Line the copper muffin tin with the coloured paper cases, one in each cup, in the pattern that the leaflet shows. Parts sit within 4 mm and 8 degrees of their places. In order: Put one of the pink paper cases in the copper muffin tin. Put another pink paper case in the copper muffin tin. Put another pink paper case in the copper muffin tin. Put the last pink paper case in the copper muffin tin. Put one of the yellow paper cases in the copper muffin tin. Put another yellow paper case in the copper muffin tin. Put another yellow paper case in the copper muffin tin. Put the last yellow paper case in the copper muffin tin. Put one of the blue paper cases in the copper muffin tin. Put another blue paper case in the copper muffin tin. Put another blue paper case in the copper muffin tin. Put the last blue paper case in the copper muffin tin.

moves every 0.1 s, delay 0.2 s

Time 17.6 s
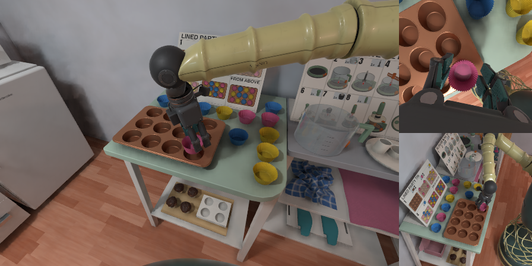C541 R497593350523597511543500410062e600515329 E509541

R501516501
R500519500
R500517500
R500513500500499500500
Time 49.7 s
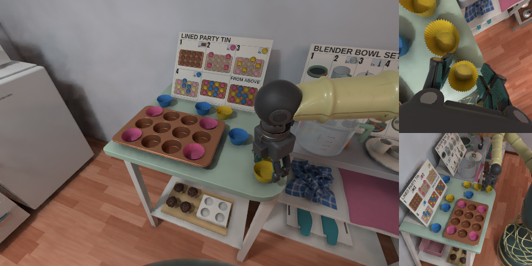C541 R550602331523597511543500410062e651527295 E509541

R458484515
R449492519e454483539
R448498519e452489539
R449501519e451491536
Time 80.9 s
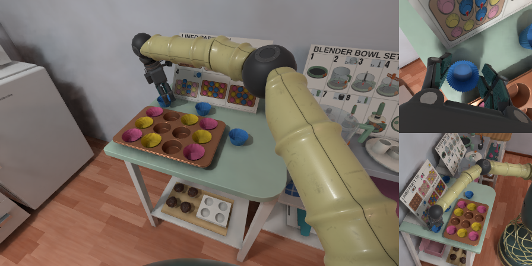C541 R461605434524597511543500410066e538542349 E509541

hold
hold
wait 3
R500493500
R501484499
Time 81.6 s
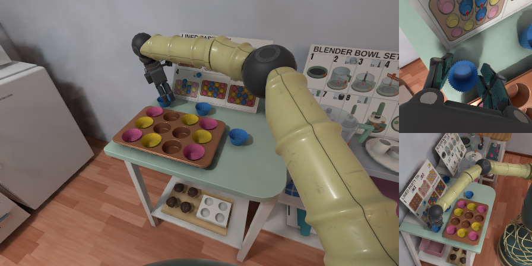C541 R461605434523597511543500410062e538542349 E509541

R502474495
R504470488
R510475473
R515484458
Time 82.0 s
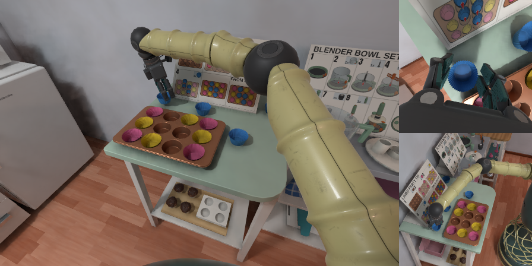C541 R462601434524597511543500410062e538539348 E509541

R518493451
R518500450
R515503457
R511504467
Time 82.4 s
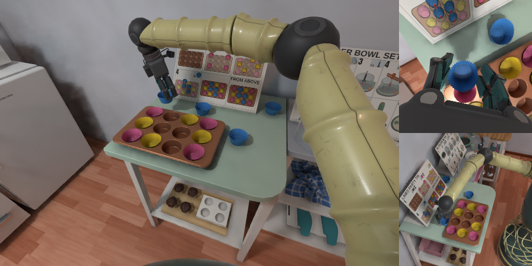C541 R466591420523596513543501410062e554528345 E509541

R507505478
R504505487
R502503494
R501501497
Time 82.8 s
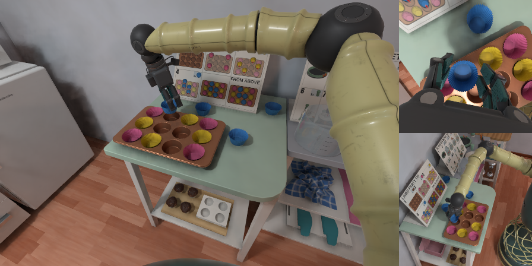C541 R473593402523596513544501410062e566523342 E509541

R500500499499500500500
hold
hold
R500505500
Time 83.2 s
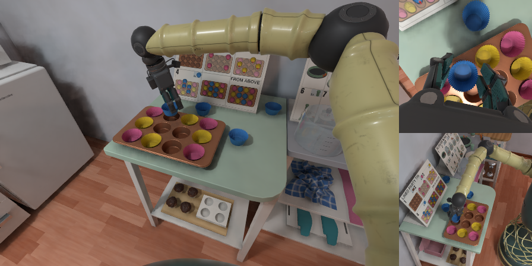C541 R473594401523597512543500410062e567523342 E509541

R501511500
R501516500
R500518500
R500516500
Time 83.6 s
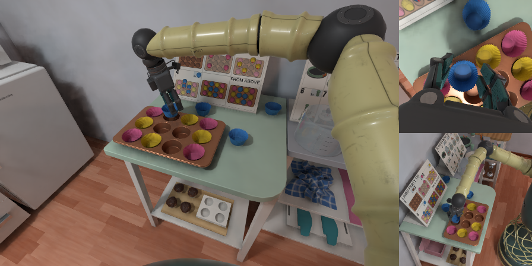C541 R473595401523597511543500410062e567525343 E509541

R500513500
R500508500
R500503500500500500510
hold
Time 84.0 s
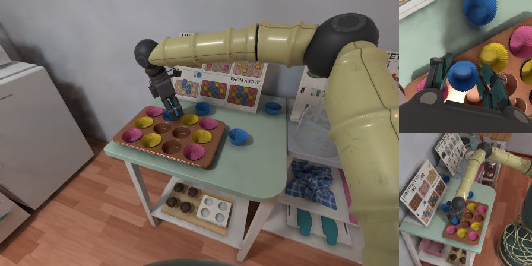C541 R474603401524597511543500410062e567528344 E509541

R500500499
hold
hold
hold
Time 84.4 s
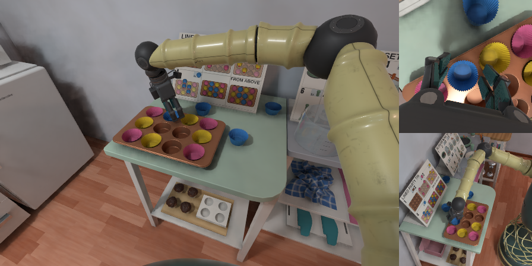C541 R474604401524597511543500410072e567528344 E509541

R499493500
R501487501500500500508
R511484505
R522485512
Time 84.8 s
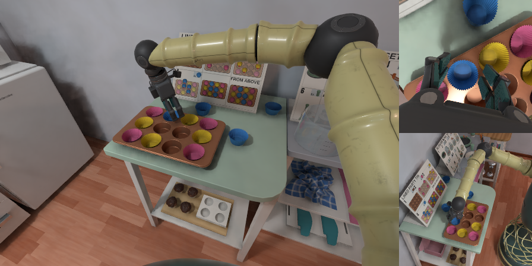C541 R473602401523597511543500410072e567527344 E509541

R533490518
R540496521
R543500523
R543502522
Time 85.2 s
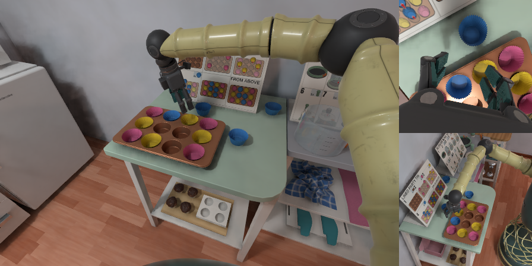C541 R482597406523597511543500410080e573525342 E509541

R536503519
R527504514
R517504509
R510504505
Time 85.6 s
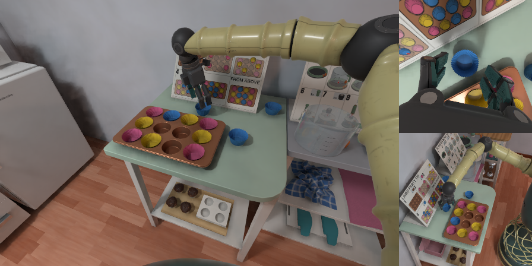C541 R502598416523597511543500410080e585527341 E509541

R505502503
hold
R500500500
hold
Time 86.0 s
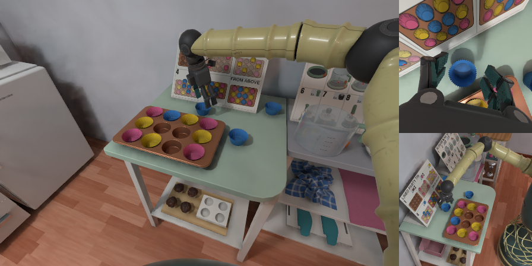C541 R506599418523597511543500410080e588529340 E509541

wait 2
R499505500
R499510499
R500513499
R500511500
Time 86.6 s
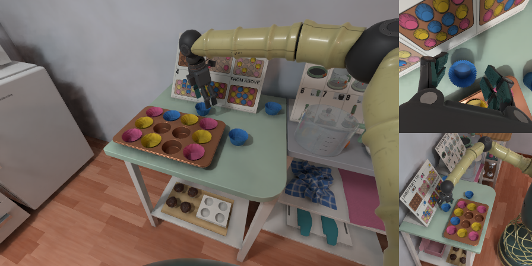C541 R506600418524597511543500410080e588529341 E509541

R500507500
R500504500
hold
hold
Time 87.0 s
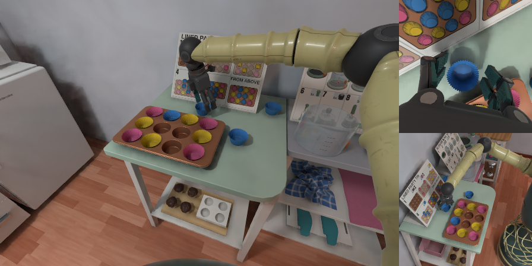C541 R506605418524597511543500410080e588531341 E509541

R500500500500500500482
hold
hold
hold
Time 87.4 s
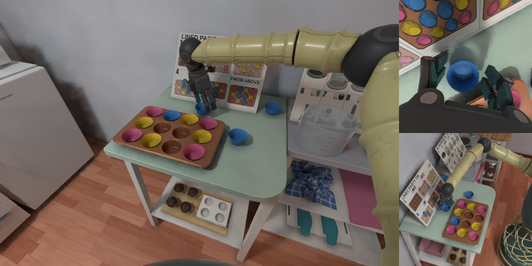C541 R506605418524597511543500410080e588531341 E509541

hold
hold
hold
hold
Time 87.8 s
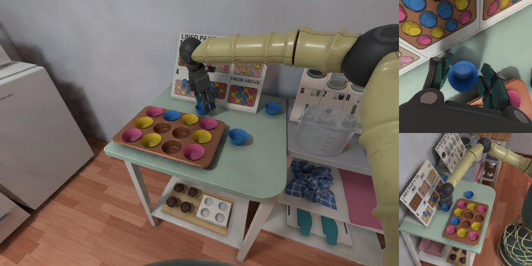C541 R506605418523597511543500410063e588531341 E509541

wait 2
R500494499
R499486499
R497476498
R493470494
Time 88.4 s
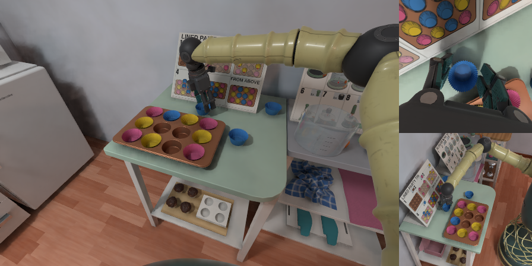C541 R506604418523597511543500410063e588531341 E509541

R482474484e494488496
R471481474
R465490469
R463496467
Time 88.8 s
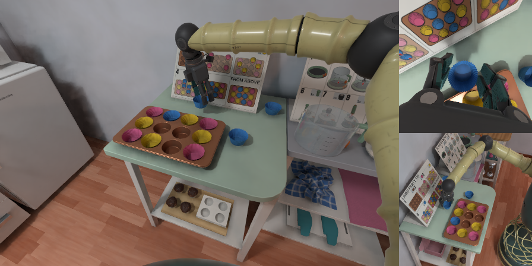C541 R504594416523597511543500410063e587526339 E509541

R463500467
R464500467
R463500467
R465502468
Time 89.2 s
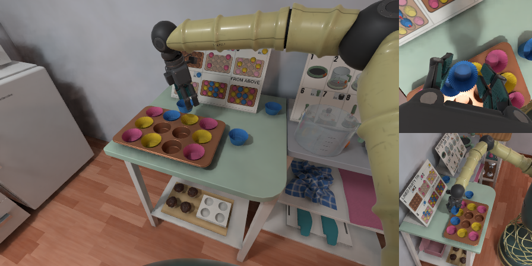C541 R486591400524596512543500410063e579521339 E509541

R471504474
R477505479
R485505486
R491505492
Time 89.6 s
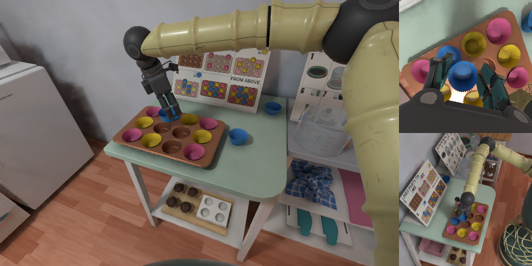C541 R471591387524596512543500410063e569518339 E509541

R496503497
R499501499
hold
hold
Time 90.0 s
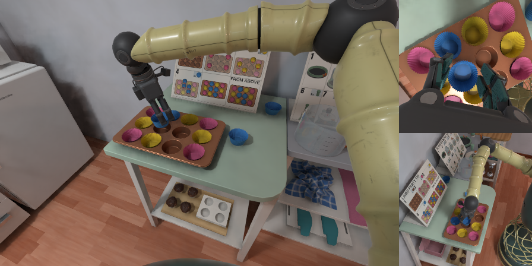C541 R467593382524596511543500410063e566518340 E509541

R500505500
R500510500
R500516500
R500519500
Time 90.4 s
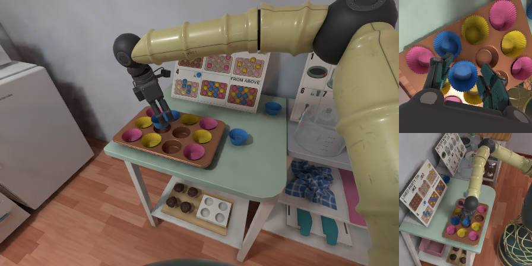C541 R467595382524597511543500410063e566519340 E509541

R500517500
R500512500500500501500
R500507500
R500503500500500500509
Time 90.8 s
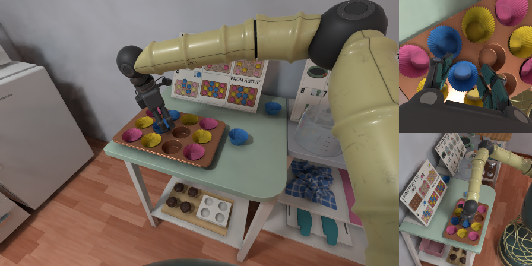C541 R467602382523597511543500410063e566522342 E509541

hold
hold
hold
hold
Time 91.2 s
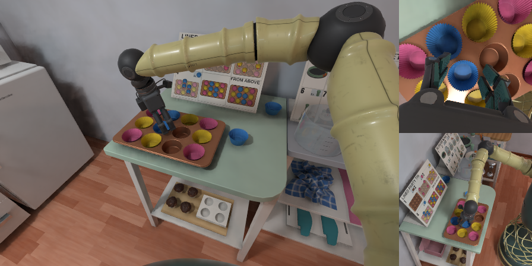C541 R467604382523597511543500410072e566523342 E509541

hold
R500493500500501500500
R503486500500502500508
R514483502500503500500
R528485506500503500500
R541490509500504500500
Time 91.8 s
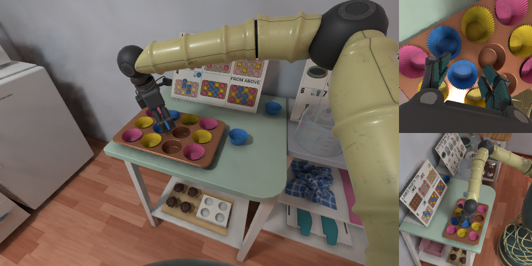C541 R467601382523597511542500409075e566522341 E509541

R550496510500504500500
R553499511500504500500e545504491
R554500511500504500500
R554500511499504499500
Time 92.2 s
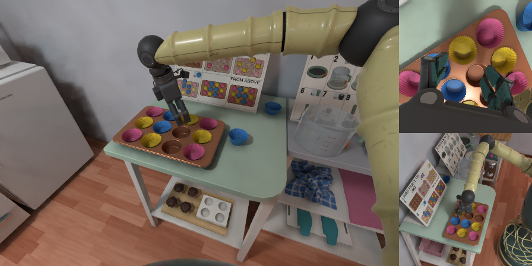C541 R481596385524597510537500407080e581519338 E509541

R553499510499504499500
R552499511500504500500
R553500511500504500500
R554500511500504499500
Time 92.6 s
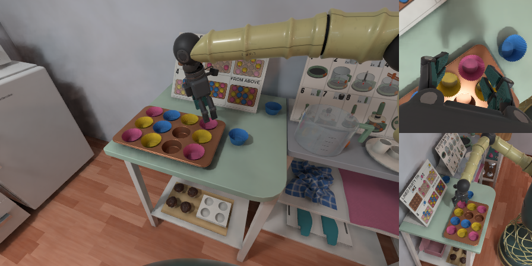C541 R508596391524597508531500405080e600521333 E509541

R553499511500504499500
R553499511500503499500e533507484
R553500511500504500500
R553500511500504500500
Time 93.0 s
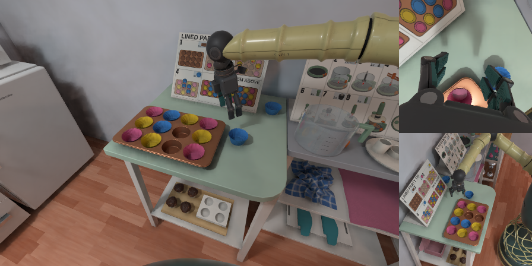C541 R529596395524597507526500403080e616523325 E509541

R552500511500504499500
R552500512500504499500
R552499515501504499500
R550499520501504499500
